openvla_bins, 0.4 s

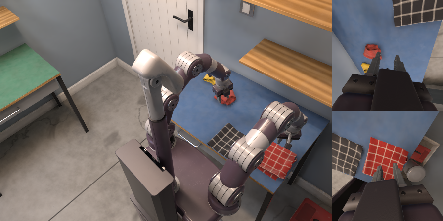R 565 147 1340, 11 50 86, 98 8 -17, 30. L 307 -70 1493, 19 48 85, -87 48 -7, 40. Base. Camera 2066, -9 -64 -76

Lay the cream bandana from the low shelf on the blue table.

128 128 128 128 128 128 81 128 128 128 128 128 128 108 147 79 145
